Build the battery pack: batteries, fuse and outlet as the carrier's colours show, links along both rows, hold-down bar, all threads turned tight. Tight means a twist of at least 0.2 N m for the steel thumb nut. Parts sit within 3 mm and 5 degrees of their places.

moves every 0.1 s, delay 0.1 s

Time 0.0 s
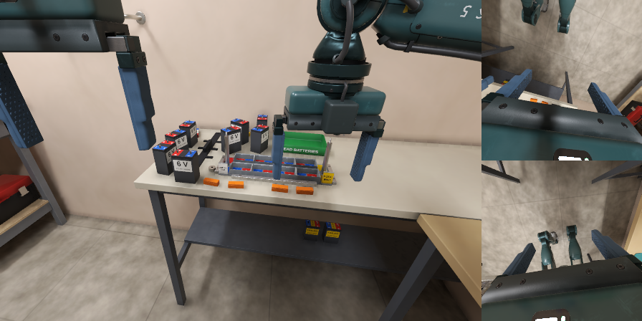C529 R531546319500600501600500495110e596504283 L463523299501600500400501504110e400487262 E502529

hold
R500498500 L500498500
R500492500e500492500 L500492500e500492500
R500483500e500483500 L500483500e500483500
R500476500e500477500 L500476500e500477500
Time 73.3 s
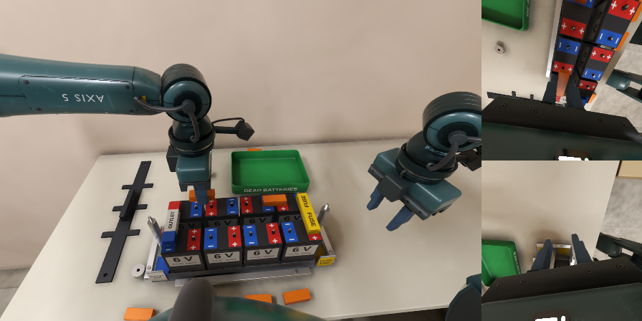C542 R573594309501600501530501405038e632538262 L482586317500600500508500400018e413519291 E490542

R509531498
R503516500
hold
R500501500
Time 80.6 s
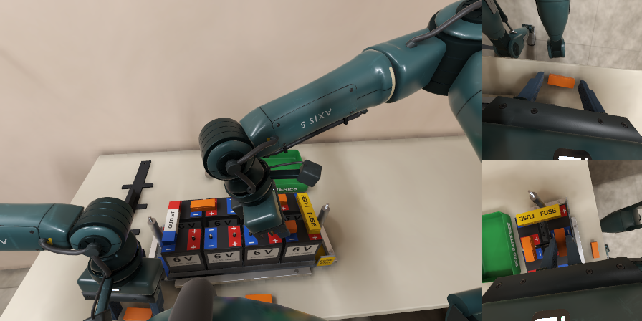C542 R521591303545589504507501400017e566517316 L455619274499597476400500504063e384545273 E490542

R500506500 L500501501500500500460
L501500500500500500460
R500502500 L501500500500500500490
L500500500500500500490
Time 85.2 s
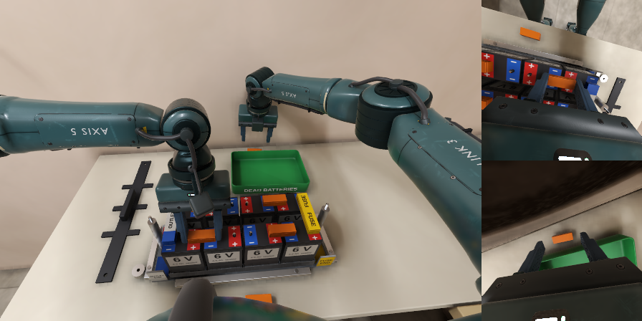C542 R516606394501597525600500494070e557541320 L483594299502597476400499491050e411531293 E490542

L500500500
hold
L500496500500499500500
L501486499501497500500
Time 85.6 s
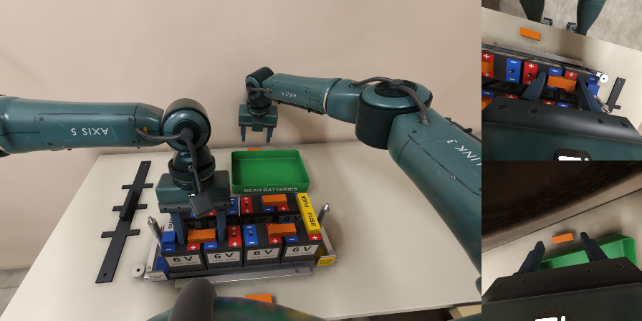C542 R516606394501597525600500494070e557541320 L483594299502597476400499491061e411531293 E490542

L505477497502492500478
L514478491503479501500
L522485486505466502500
L528495482506457503500
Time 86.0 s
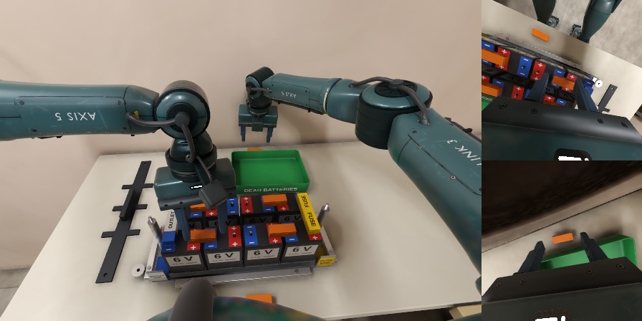C542 R516606394501597525600500494070e557541320 L486587298504598479403499477050e411527292 E490542

L528504482506455503500e522480504
L528509481506453504500
L528511481505453505500
L527515480504453506500
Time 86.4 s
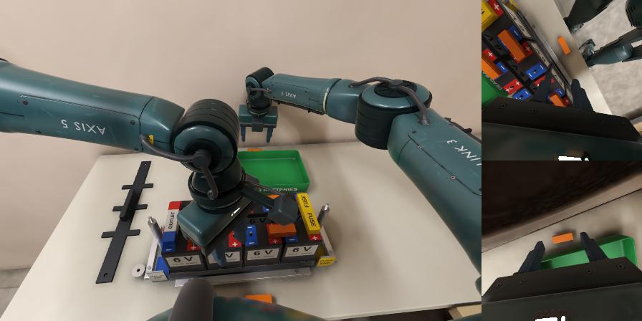C542 R516606394501597525600500494070e557541320 L499588289508600494442500419039e419519294 E490542

L525521481503455506500
L521532484502462505500
L515541489501472504500
L508538494500484502500e525514505
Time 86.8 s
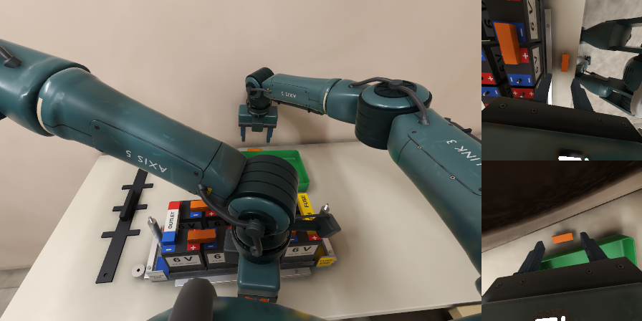C542 R516606394501597525600500494070e557541320 L509598282501600500496500400039e438515297 E490542

L503527497e513511503
L500514499e505505501
L500505500e500503501
L500500501500499500500e499501500
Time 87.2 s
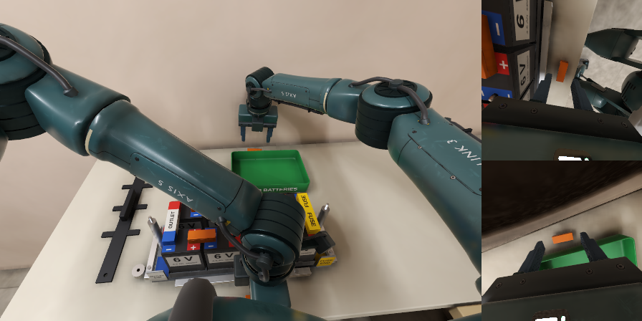C542 R516606394501597525600500494070e557541320 L510608281500600500505500400039e445519298 E490542

Le499500500
L500500500500500500500
L500502500
L500513499
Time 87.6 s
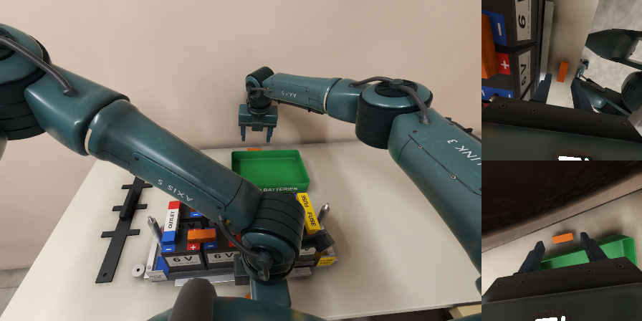C542 R516606394501597525600500494070e557541320 L510608281500600500505500400039e445520298 E490542

L501525499500501500500
L501529500
L500526500500500499462
L500516500500500499500
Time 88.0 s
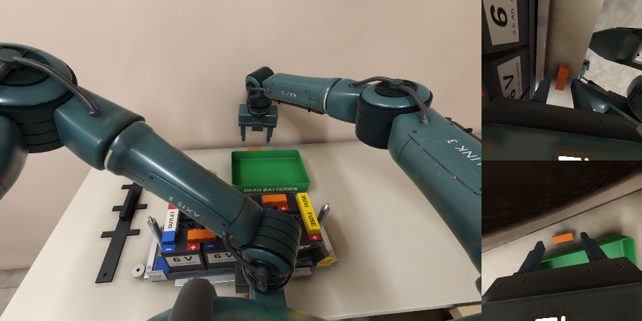C542 R516606394501597525600500494070e557541320 L510617281500600500504500400039e447524299 E490542

L500507500
hold
hold
hold
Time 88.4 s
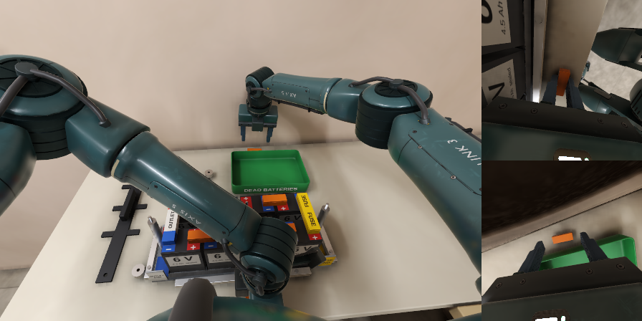C542 R516606394501597525600500494070e557541320 L510620281500600500504500400018e448527299 E490542

hold
R499514498499499500500 L500488500
R499527497499498499500 L500473500
R499531498 L500457501
R499526499500499500460 L498448503
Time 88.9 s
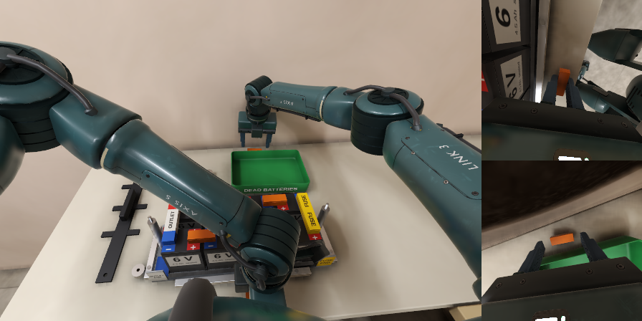C542 R515613394502597524600499496070e556544320 L510613281500600500504500400018e447524299 E490542

R500517499500500500460 L495444513500499501500
R500507500500500500460 L491448525
R500501501500500500460 L487461536499498501500
R500501500500500500460 L484475541499497500500e477491494
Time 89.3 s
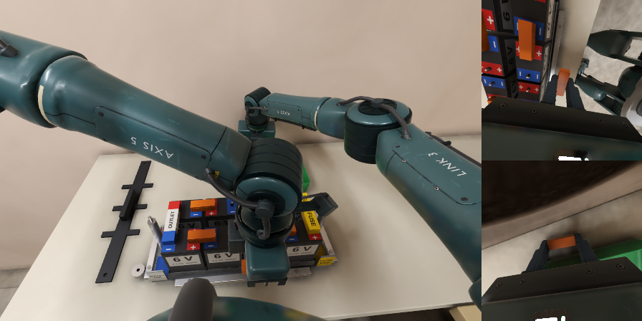C542 R515619394502597524600499496050e554548320 L508591288500600500506500400018e438513296 E490542

R500500500500500500490 L486487537500497500500e484498497
R500500500500500500490 L490494527e491499498
R500500500500500500490 L495499514500499501500e497502500
hold
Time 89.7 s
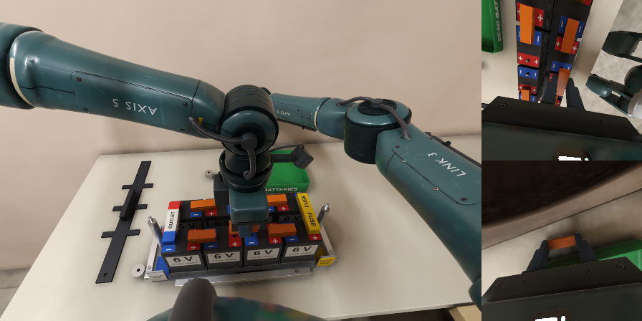C542 R515619394502597524600499496049e554548320 L503586301500600500509500400018e431512294 E490542

hold
hold
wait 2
L500508499500501499500
L501515499
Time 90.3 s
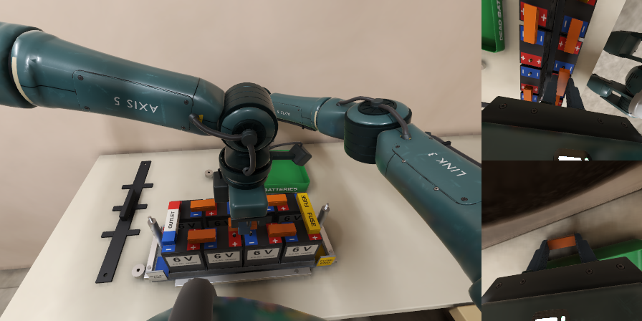C542 R515619394502597524600499496049e554548320 L502586301499600500509500400018e431512294 E490542

L500516500
L500513500501500500500
L500511500
L500510500
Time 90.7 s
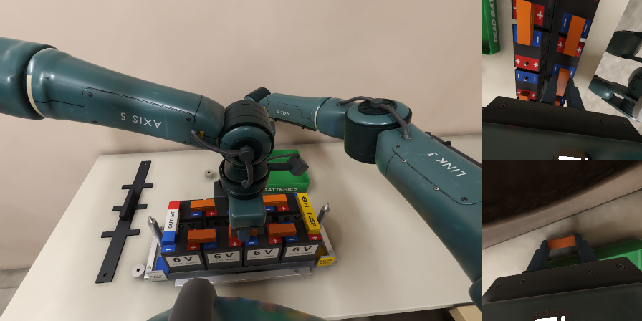C542 R515619394502597524600499496049e554548319 L503592301500600500509500400018e431515295 E490542

L500506500
hold
hold
L500501500500500500511
hold
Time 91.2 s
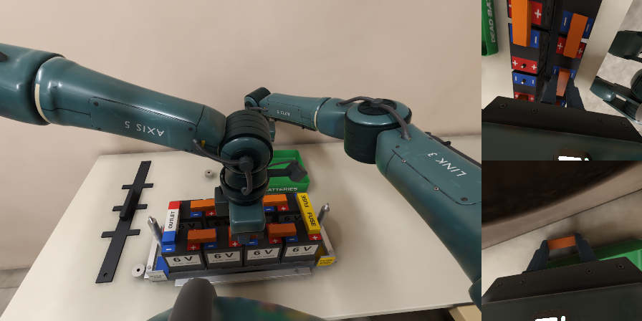C542 R515619394502597524600499496049e554548320 L503594301500600500508500400018e431516296 E490542

L500500500
R500498500 L500496500
R500487500 L499486500
R500473498 L495475502500497500500
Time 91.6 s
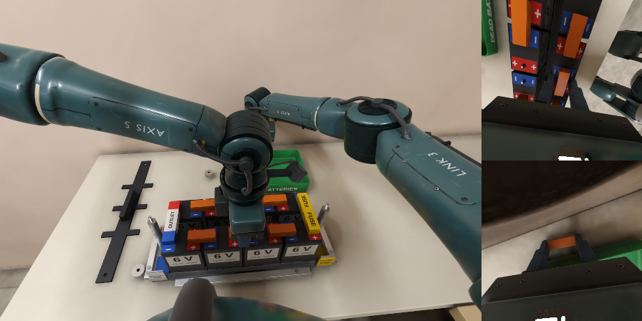C542 R515619393502597524600499496049e554548320 L503594301500600500508500400029e431516296 E490542

R499459489500499500500 L482467508500489500500
R496452477 L468467514500481500506
R493456461500498500500 L455481520500473500500
R491467447500498500500 L447498524500469500500
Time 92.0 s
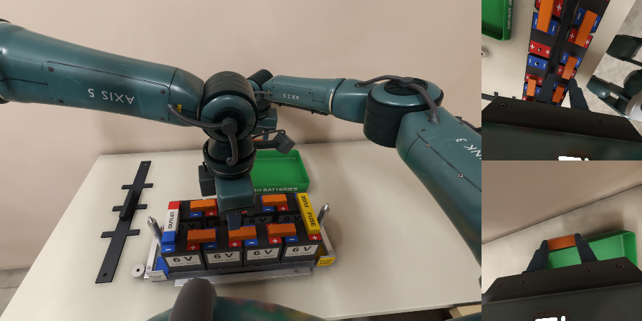C542 R514604389501597524600500497049e562538320 L496582304500600501523500403029e423510292 E490542

R491479440500497500500e531476492 L444509526500467500500e459502482
R490486437499497500500e524479492 L443512526500466500500e463503481
R489488435499497500500 L444512526500466500500
R489489435499498500500 L444512526500466500500
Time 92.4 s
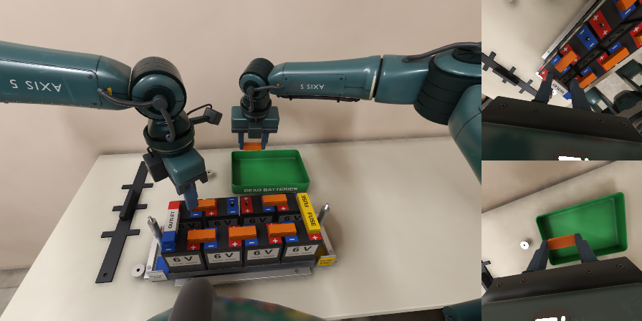C542 R510593366500597525600500501049e575528317 L473583315500600500564500423035e406510284 E490542

R489489436499497500500 L444512525500467500500
R489489437499497500500 L444513526500467500500
R489488439500497500500 L444514526500467501500
R491490445 L447516524500468501500
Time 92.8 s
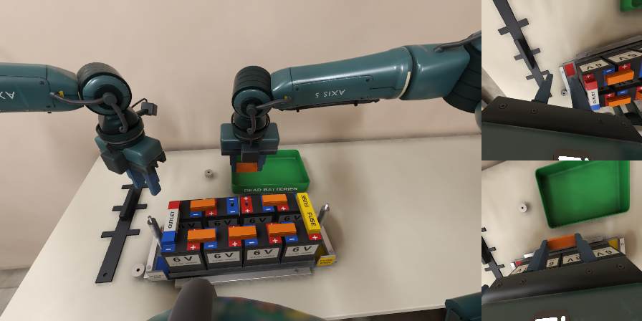C542 R505588339498597525600500505049e579522315 L449589326501600500593499463035e394515277 E490542

R493493456499498500500e492488499 L454523521500472500500
R495496469e493492500 L463530517500478500500
R497498485 L478529511501487501500
L490524506501494501500
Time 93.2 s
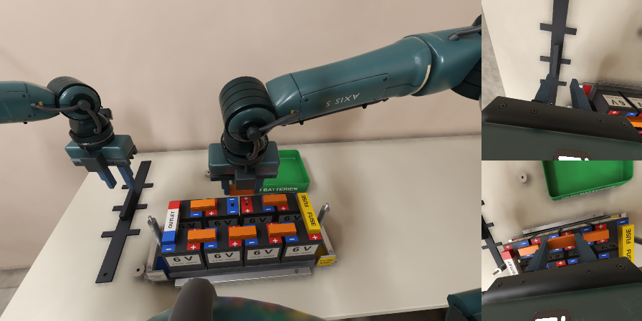C542 R502585321498597525600500507049e577518314 L430598334501600499600499502035e389521275 E490542

R500500499 L498514502
hold
L500500500500500500500
hold
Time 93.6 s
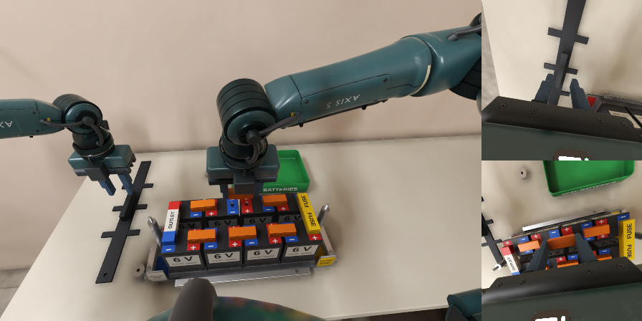C542 R502585320498597524600500507049e576518315 L427605336500600500600500508035e389524276 E490542

R499501500 L500501500
R498508500501500500500 L500509500
R498514500501499499500 L500519500e502505503
R498516500 L499526500
R499512500 L499526500
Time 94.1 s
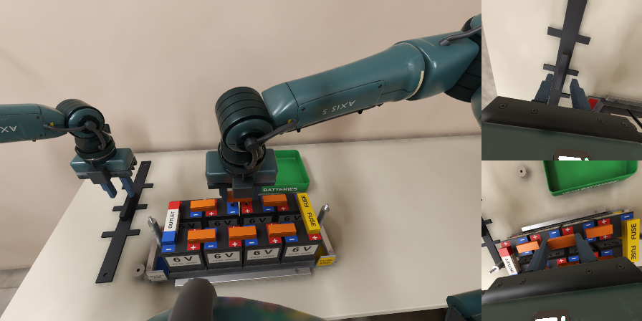C542 R501588320498597525600500508049e575519315 L427609336500600500600500508035e390525277 E490542

R500510500 L499523500500499499500
R501510499 L500518500500499499466
R500507500 L500511500500500500500
hold
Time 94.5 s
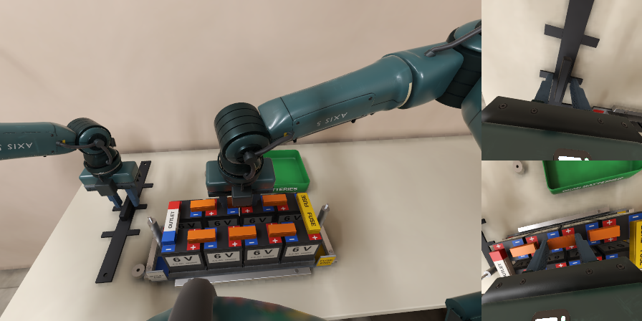C542 R501593320499597525600499508049e574522316 L426618336501600500600499509030e390530278 E490542

R500502500 L500501500
R500502500500500500500
hold
hold
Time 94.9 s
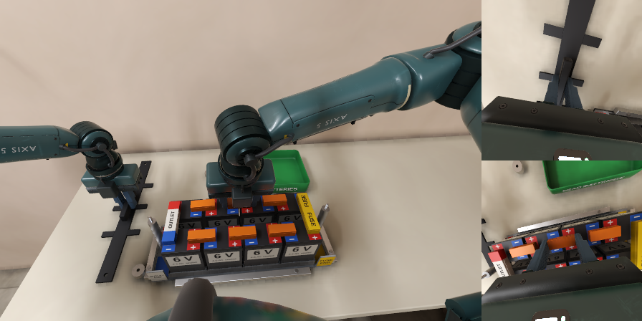C542 R501593320498597525600500508049e574522316 L426619336500600500600500508014e391530279 E490542

R500501500500500500511
hold
R500500500
R500496501 L500498500
R500486501 L500488500
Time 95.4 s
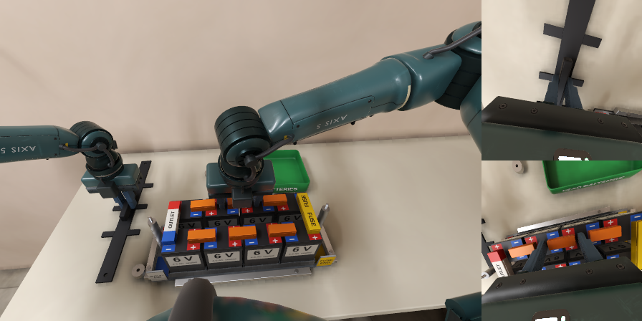C542 R501593320498597525600500508060e574522316 L426619336500600500600500508014e391530279 E490542

R500477502500500500484 L500474500
R502478512499501500500 L500457500
R505488525497501500500 L500446500
R507504539494502500500 L502439500500501500500e498471489
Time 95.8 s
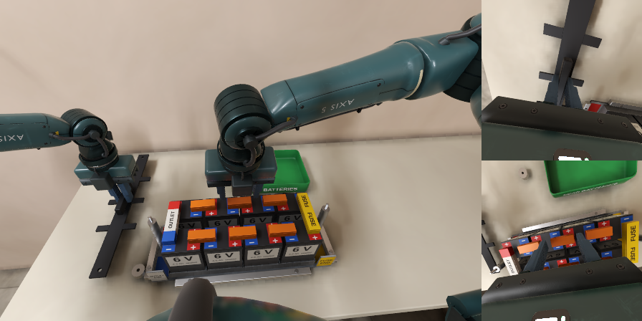C542 R501586322498597525600500508052e576519315 L426609335500600500600500508014e389526277 E490542

R509517547493502500500 L507439498500504500500e501471490
R510524552493502500500 L520446493500512500500
R510526553493502500500 L535458487500521500500
R509525554493503500500 L548475483500529501500
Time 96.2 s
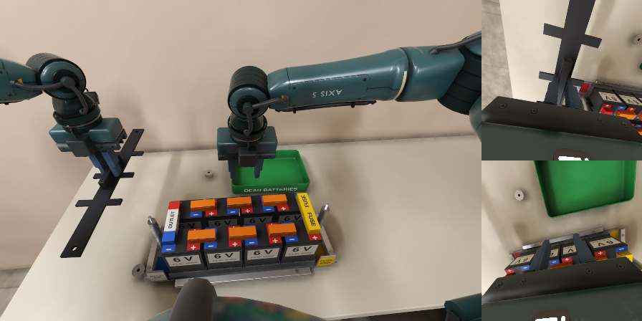C542 R504590337499599517600500505044e578525316 L428587335501600500600499504014e389515273 E490542

R509525553493503500500e481517507 L556491481499533501500
R509524551494502500500 L560500480499536500500
R508522545495502500500 L560503480500536500500
R505518535496502500500 L560504479500536499500e530496521
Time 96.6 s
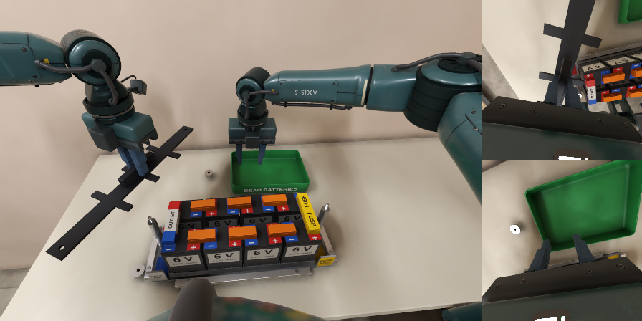C542 R509601362500600505600500501044e571533318 L452579327500600500590500457014e397511278 E490542

R503512524497501500500 L560504479500536500500
R502506512 L560503480500536500500
L559503480500535500500
L556503481499534499500
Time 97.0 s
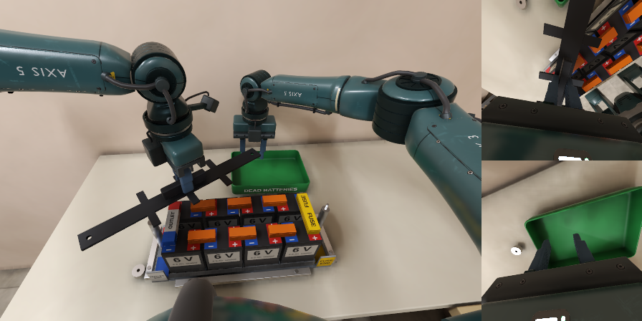C542 R512607372500600500600500499044e563538320 L477580318499600500556501417014e411510287 E490542

L551502483499530499500
L539501487500523499500
L526501491500516500500
L513501496500508500500
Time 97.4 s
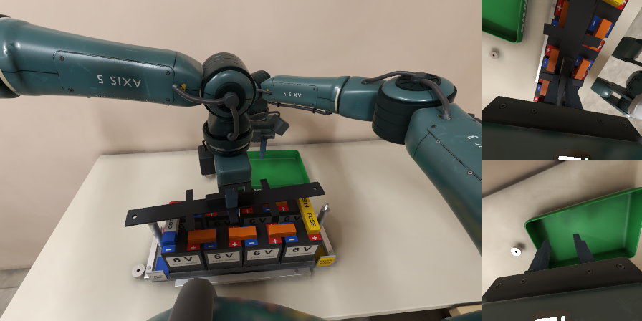C542 R512607373500600500600500500044e563538320 L498581311500600500516500401014e427512294 E490542

L504500499
hold
hold
hold
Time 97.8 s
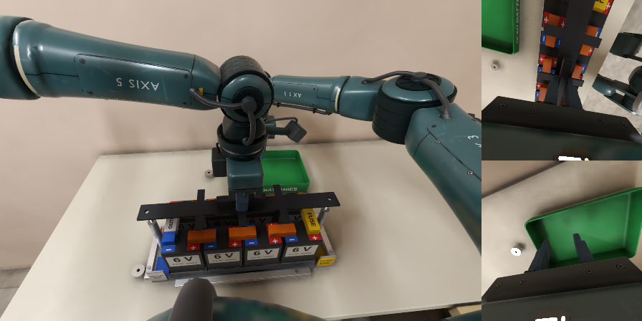C542 R512606373500600500600500500044e563538320 L502582310500600500509500400014e430512294 E490542

L500506500500501500500
L500513501
L500514500
L500511500
